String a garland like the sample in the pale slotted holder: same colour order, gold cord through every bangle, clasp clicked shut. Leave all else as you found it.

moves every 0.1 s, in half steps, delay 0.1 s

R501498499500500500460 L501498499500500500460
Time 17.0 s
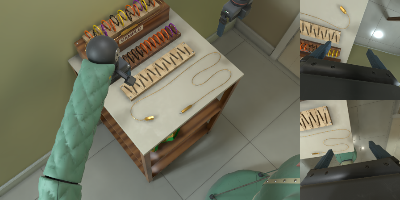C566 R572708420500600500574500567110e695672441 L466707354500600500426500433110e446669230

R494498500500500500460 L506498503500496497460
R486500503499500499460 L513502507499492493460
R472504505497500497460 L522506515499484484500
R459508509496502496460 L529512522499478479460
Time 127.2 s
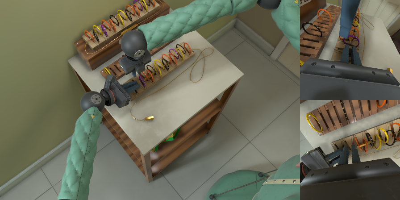C566 R478738389500600501583499555011e598674423 L482748380570543557563500422009e444713222

R434490539472488483500
R430494526478490485500
R422500511483492488500
R422502494492496494500
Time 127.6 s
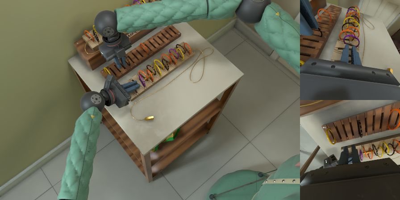C566 R462737396514597482579500562011e580682411 L482748380570543557563500422009e444713222

R431506483
R461504485501500501500
R490504493
hold
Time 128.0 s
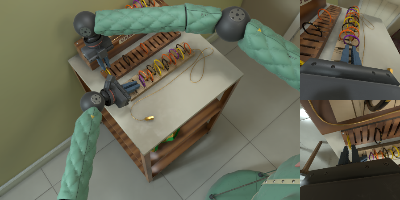C566 R450738394516597480578500563011e570684401 L482748379570542557563500422009e444713222

hold
hold
hold
R503506500e478514480 L518498510
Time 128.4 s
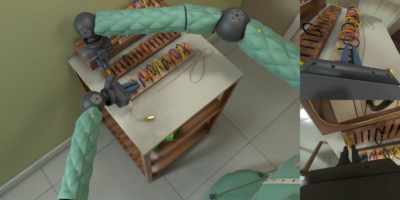C566 R450739394516597480578500563011e570685401 L482748379570543557563500422009e444713222

R503516500e481516480 L535498522
R503516500 L535500525
R503512500 L525498517
L514498509
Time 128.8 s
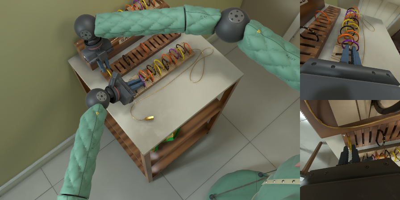C566 R450742394516597480578500563011e569686401 L488748384570543557563500422009e444713227

hold
hold
hold
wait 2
R504498499500500500489 L503496500500500500491
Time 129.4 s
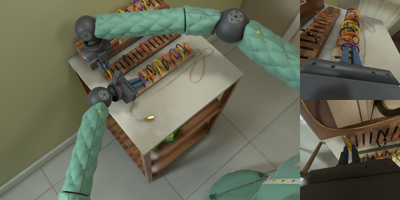C566 R450743394516597480578500563011e569686401 L489748384570543557563500422009e444713227

hold
hold
hold
R503486500 L493498498
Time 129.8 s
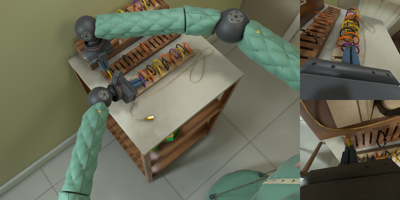C566 R450743394516597480578500563003e569686401 L489748384570542557563500422003e444713227

R503468500 L475496497
R507444496 L469496497
R516426488 L482496498
R538426488e517470512 L494496500501500501510
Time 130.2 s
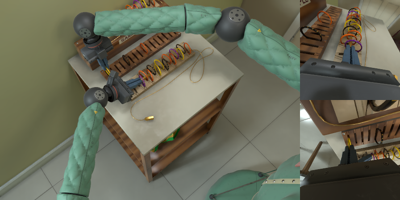C566 R451735393516597480578500563003e571681402 L484748384571542557563500422003e444714226

R568444495e543474539 L501496501501500501507
R589468497500496500500e564486555
R595494489503490503500e566500556
R585516476506484506500e561508549 L489498489
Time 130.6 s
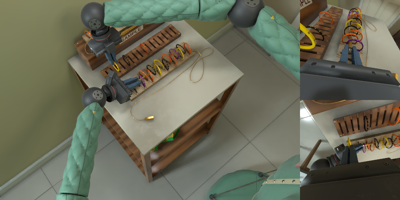C566 R465726392515597482576500564003e586675415 L483748384570542557563501422010e444714226

R569530462507478507500e543514536 L465496470e499502482
R552542458508480506500 L460496467
R537552467 L476494478
R522546482 L494496491
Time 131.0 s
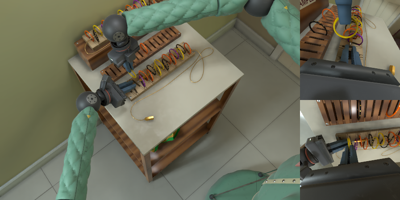C566 R478733384512599489567500574003e595677422 L477748379570542557563501422010e444714221

R511528495
R504508499
L503496500
R503496497
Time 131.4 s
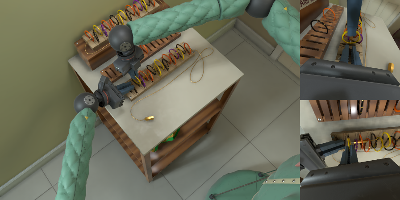C566 R480739383513599489567500574003e596679423 L477748379570542557563501422010e444713221

hold
hold
R501498499
R500500497
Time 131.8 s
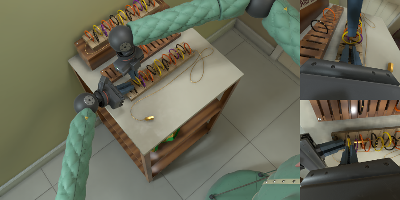C566 R480739383513599489567500574003e596679423 L477748378570542557563501422010e444713221

R501506499
R503514500
R503516500
R503512500
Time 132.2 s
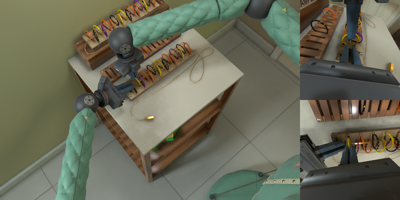C566 R480741383513599489567500574003e595680423 L477748378570542557563501422010e444713221

hold
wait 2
R503498500500500500510
R503498500500500500508
hold
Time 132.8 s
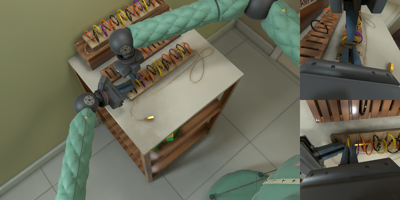C566 R480743383513599489567500574003e595682423 L477748378570542557563501422010e444713221

hold
R503488500e490498493
R503472500
R497466514497502500500
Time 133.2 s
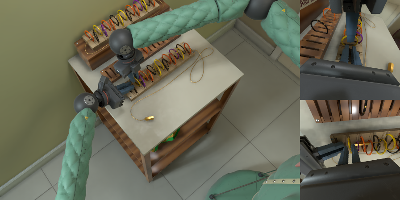C566 R480742383513599489567500574011e595679422 L476748379570542557563501422010e444713221

R485476545496508499500
R472486575496512496500
R466492589494514494500e461520477
R466496589494516494500e457518472
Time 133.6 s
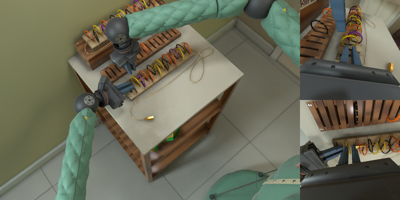C566 R475737394514598485572500570011e592681421 L477748378570542557563501422010e444713221

R472500583494516494500e458522471
R482504556497510497500e458522474
R494506525
R500502506
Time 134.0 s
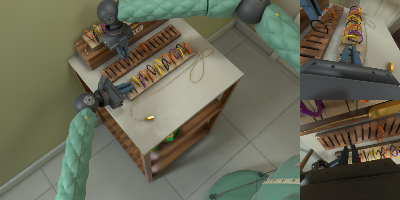C566 R469738409516597480578500563011e588682418 L476748378570542557563501422010e444713221

hold
hold
hold
R501506499 L520498514
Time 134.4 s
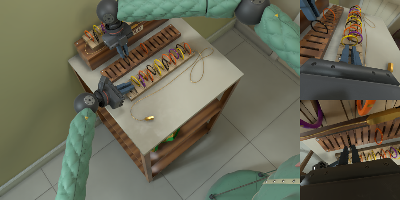C566 R469739409516597480578500563011e588682418 L477748378570542557563501422010e444713221

R501516499 L538498527
R503518500 L539498529
R506512500 L527498519
R504504499 L514498509
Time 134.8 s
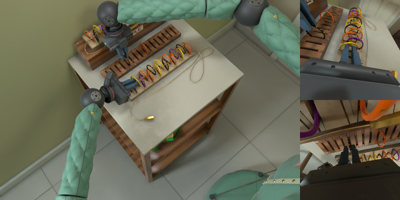C566 R469743409516597480578500563011e588685418 L483748384570542557563500422010e444714226

hold
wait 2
L503496500
hold
hold
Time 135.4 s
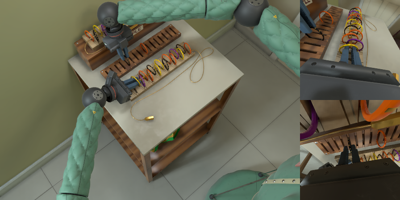C566 R469743409516597480578500563011e588685418 L483748384570542557563501422010e444714226

L503494500
hold
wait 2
R504498501499500501489 L503498500500500500490
hold
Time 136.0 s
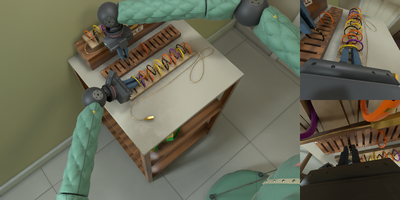C566 R469743409516597480578500563011e588685418 L483748384570542557563501422010e444714226

hold
R503496497
R503486497 L497496489
R503468500 L491496470
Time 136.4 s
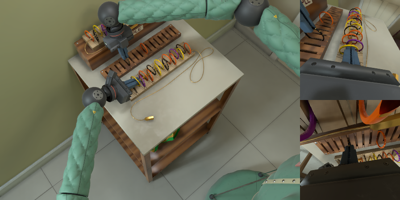C566 R469743409516597480578501563003e588685418 L483748384570542557563500422003e444714225

R509448489 L488496464e500498480
R520434469e499472496 L492496477e500500492
R526438455506502503500 L502496493499502501510
R525456448514506509500 L503498500499500501507
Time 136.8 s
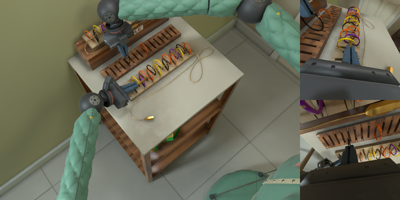C566 R471732405515597481578500563003e592677420 L481748379571542557563501422003e444713221

R519476442520510514500
R515488435524512516500 L501498499500500500500
R514494434525512517500e507472499 L489496489
R512496432527510519500e502466493 L467494471
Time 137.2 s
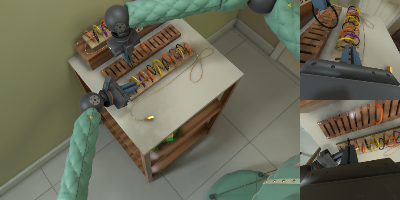C566 R475728392504600496582499557003e598670422 L481748378570543557563500422009e444713220

R514504437525510517500 L462494467
R515516441522510515500 L478494480
R516534454515508510500 L493498493
R516546468 L500498500
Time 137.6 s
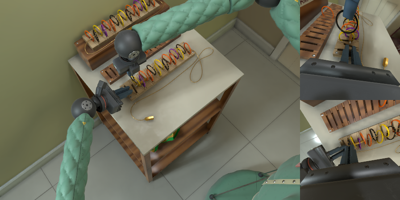C566 R477730380493599512586499551003e598664421 L475747373570542557563501422009e445713216

R513544482501500501500
R507526490
R504506496
hold
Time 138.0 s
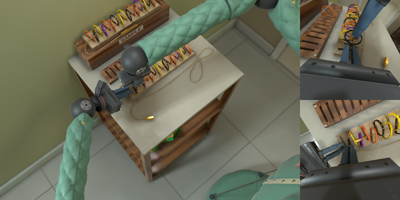C566 R479739375491598515587500550003e598668421 L474747373570543557563500422009e445713216

R503496500
hold
hold
hold
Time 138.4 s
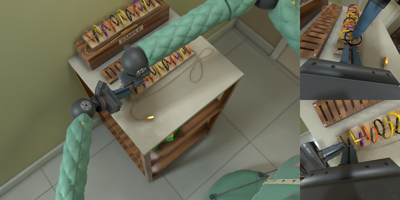C566 R479739375491598515587500550003e598668421 L474747373570543557563500422009e445713216

R503506500
R504514499e489514497
R504516499e489514497
R503512500
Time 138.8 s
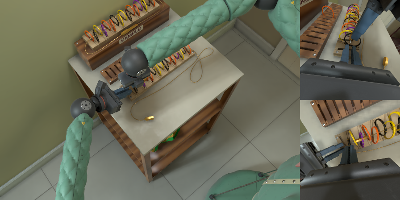C566 R479741375491598515587500550003e598668421 L474747373570542557563500422009e445713216

hold
hold
hold
R501498499500500500510
R501498499500500500508
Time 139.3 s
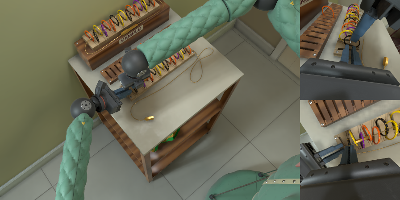C566 R479743375491598515587500550003e597669422 L474747373570543557563500422009e445713216

hold
R503496500
R503494500
R503480500
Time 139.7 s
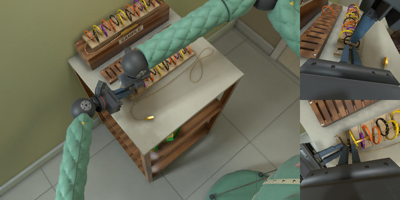C566 R479743375491598515587500550011e597669421 L474747373570543557563500422009e445713216

R504470504
R509472530493498496500
R515482561486494491500
R518490588480492488500e528532523
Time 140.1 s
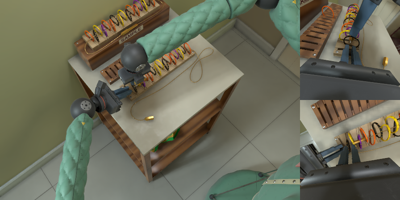C566 R481738382494599510586499552011e601669424 L474747373570542557563500422009e445713216

R520494598479492487500
R521492602479492487500
R521494599478490485500
R522498601478490485500e497536506
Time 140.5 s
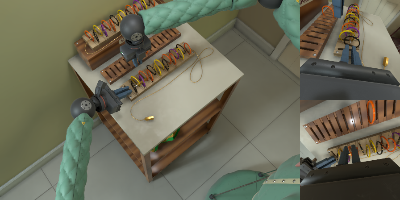C566 R484737403504600494582500557011e607676429 L474747373570543557563500422009e445713216

R521500599480490486500
R520500589482492487500
R517502575485494490500
R511502543492496494500
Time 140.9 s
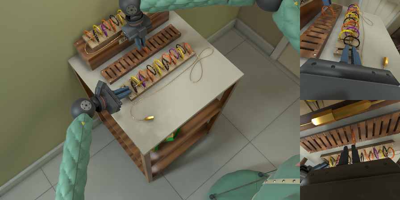C566 R488738422515597481578501562011e607681429 L474747373570543557563500422009e445713216

R504502513
hold
hold
hold
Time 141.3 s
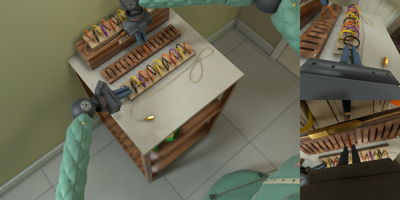C566 R488739424516597480578500563011e607681429 L474747373570543557563500422009e445713216

R503498500
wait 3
R503496497 L501498499
hold
hold
R503498500
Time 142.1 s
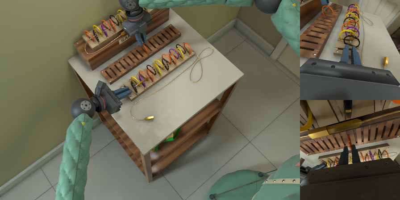C566 R488739424516597480578500563011e607681429 L474747373570543557563500422009e445713216

hold
R503502500 L513496507
R503510500 L529498519
R503516500 L538500525
R503516500 L531500523
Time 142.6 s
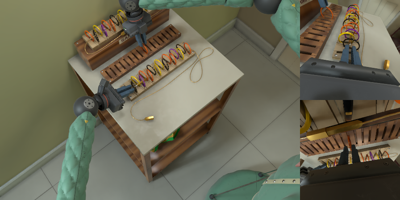C566 R488741424516597480578500563011e607683429 L479748376570543557563500422009e445713219

R501508499 L520496514
L510496504
L504496499
R504496499
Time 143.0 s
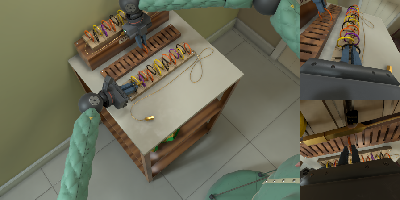C566 R487743424516597480578500563011e606684429 L481748378570543557563500422009e445714220

hold
hold
R501498501500500500489 L503496500500500500491
hold
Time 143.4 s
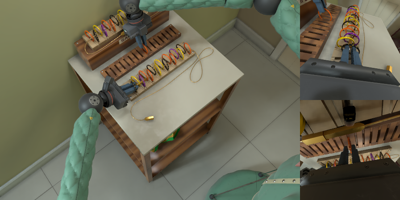C566 R488743424516597480578500563011e606684430 L481748378570542557563500422009e445714220

hold
R504496499
R504490499 L496498499
R503474500e482492490 L479496495
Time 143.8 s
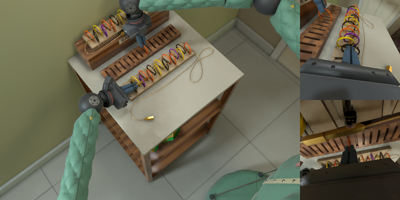C566 R488742424516597480578500563003e607684430 L480748378571542557563500422003e445714220

R506452494 L466496494
R515428478 L476496495
R516420456 L492498497500500500510
R495438432501496501500e475476483 L501496499500500500507
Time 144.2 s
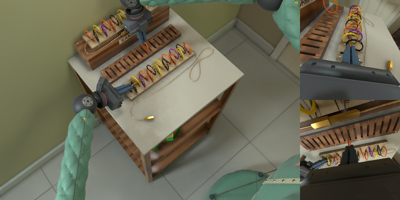C566 R489730419516597480578500563003e609677430 L475748377571542557563500422008e445714219

R472464410503490503500e452482471
R455484402504488504500e434494464 L500498500
R449494399504488504500e431506461 L493498496
R448498397504490504500e427506456 L475496480e500500494
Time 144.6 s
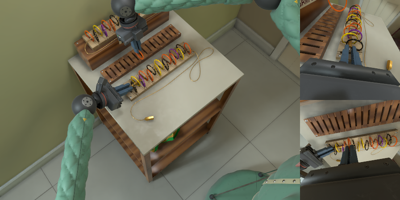C566 R481725399515598484573500569003e599672424 L474748377571542557563500422010e445714219

R451502400504490504500e427506454 L462494467
R458514407504490504500e433514456 L472494474
R467536420503492506500e444526465 L489496489
R488556450
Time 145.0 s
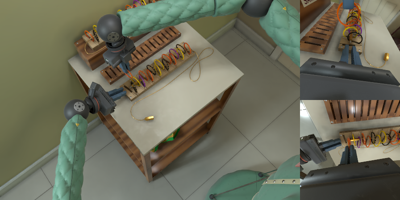C566 R471729380513598488568500574003e588673416 L468747372571542557563500422010e445713215

R505562473
R510540493500500500500
R506514497
R503500497
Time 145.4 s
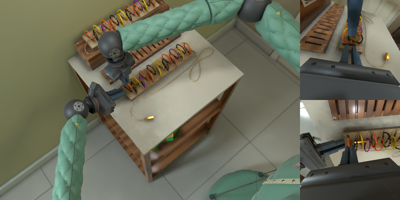C566 R472739376513599488567500574003e587678416 L468748372571542557563500422010e445713215

hold
hold
hold
hold
hold
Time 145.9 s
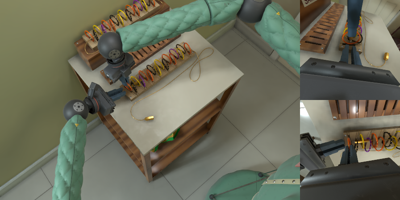C566 R472739376513599488567500574003e587678416 L468748372571542557563500422010e445713215

R504496501
hold
hold
hold
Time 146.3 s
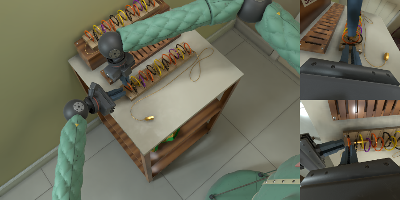C566 R472739376513599488567500574003e588678417 L468747372571542557563500422010e445713215

R501506499
R501514499
R501516499
R503512500
hold
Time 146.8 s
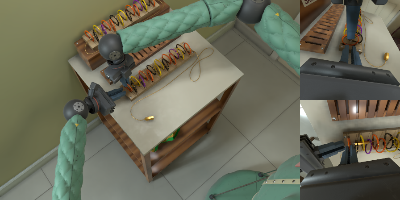C566 R471742376513598488567500574003e587680417 L468748372571542557563500422010e445713215

hold
hold
R503498500500500500510
R503498500500500500508
hold
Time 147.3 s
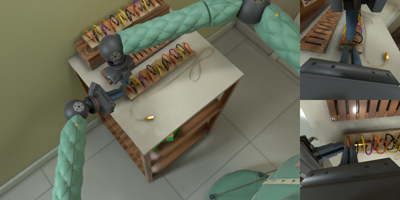C566 R472743376513598488567500574003e587680417 L468747372571542557563500422010e445713215

hold
R503486500
R503470500e487494490
R508458503500494503500e494486494
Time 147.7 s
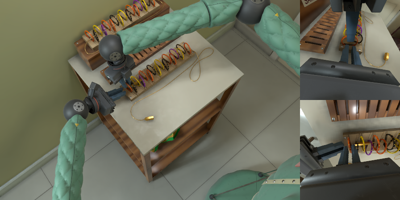C566 R472741376513598488567500574011e587679417 L468748372571542557563500422010e445713215

R514456509500482508500e510486504
R515464513500474514515e517496512
R510474510500468517500
R504482504501466518500 L513498507
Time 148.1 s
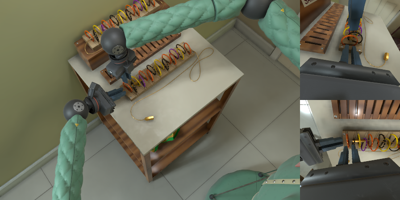C566 R474734378507599490556504583025e593675420 L468747372571542557563500422010e445713215

R499488499501464518500 L528498520
R496494499501464518500 L538498527
R496496499500466517500 L531498523
R496496496500466517500 L520498514
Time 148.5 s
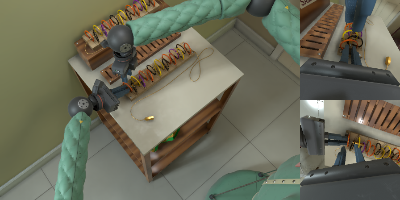C566 R473732378497600491532510594026e596678423 L474748376571542557563500422010e445714219

R493498493501466518500e501520504
R492498491501464518500 L504498499500500500490
R492498491501464518500 L501496499
R493502490501466518500
